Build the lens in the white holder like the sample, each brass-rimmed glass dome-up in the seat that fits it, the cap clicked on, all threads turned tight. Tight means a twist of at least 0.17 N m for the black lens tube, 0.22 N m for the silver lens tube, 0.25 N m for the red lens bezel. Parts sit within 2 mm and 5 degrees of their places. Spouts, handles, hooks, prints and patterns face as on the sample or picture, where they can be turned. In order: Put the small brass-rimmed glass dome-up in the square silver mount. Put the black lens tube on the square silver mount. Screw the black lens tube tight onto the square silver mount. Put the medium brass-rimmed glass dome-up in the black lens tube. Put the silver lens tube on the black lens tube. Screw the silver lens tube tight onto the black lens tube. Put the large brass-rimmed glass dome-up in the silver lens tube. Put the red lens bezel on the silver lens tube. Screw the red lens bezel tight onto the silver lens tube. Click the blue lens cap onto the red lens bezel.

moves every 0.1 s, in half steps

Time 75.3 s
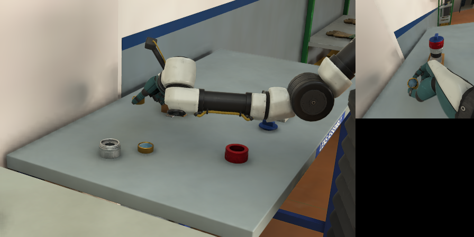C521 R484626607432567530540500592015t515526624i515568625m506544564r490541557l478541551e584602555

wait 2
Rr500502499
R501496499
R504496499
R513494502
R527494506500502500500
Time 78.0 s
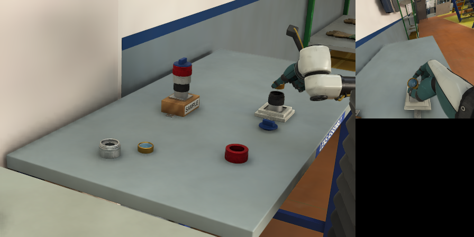C521 R582620635445566550568500574016t515525624i515568625m506545563r490543555l478542551e668602597

hold
hold
hold
hold
R497498497
R494498497
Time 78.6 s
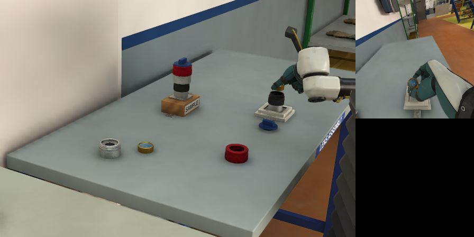C521 R582621635446567551568500573016t515525624i515568625m506545563r490543555l478542551e668603596

R493498495
R494498497
hold
hold
R499500499
R500504497
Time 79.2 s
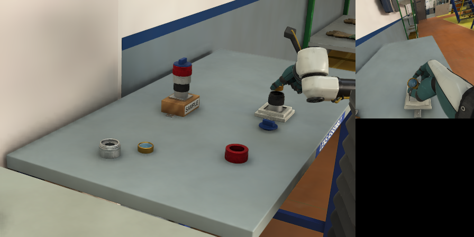C521 R581621635446567551568500573016t515525624i515568625m506545563r490543555l478542551e667603596

R499508496
R497510497
R497510497
R497510497
R497508497
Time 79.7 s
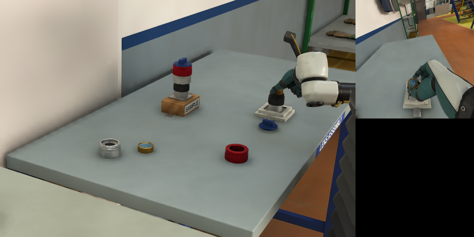C521 R581624635446567551568500573016t515525624i515568625m506545563r490543555l478542551e668605593

R499506499
hold
hold
hold
Rt500507499i500493499
Rt499500500i500499500
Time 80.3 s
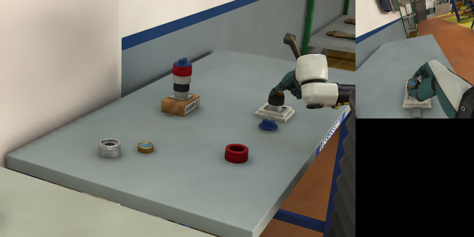C521 R581625635446567551568500573017t515525625i515568625m506545563r490543555l478542551e668605593

Rt500498500i500502500
Rt500496500i500504500
Rt500493500i500508500m500499503r500499502l500499501
Ri500508500m500500506r500496504l501497503
Rt500497500i500504500m500500506r500499505l500499504
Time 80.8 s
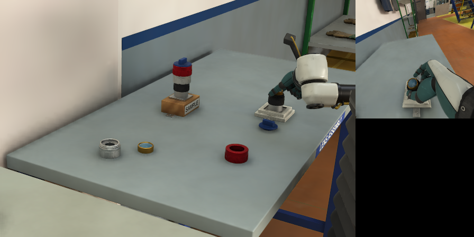C521 R582625635446567551568500573028t515517625i515577625m506544567r490541558l478540553e668605593

Rm500500506r500499503l500499503
R497492497i500499500m500499505r500501504l501499505
R497482497r500500504
R493466495500496500500m500500502l501500504
R488448492499488499500r500500502
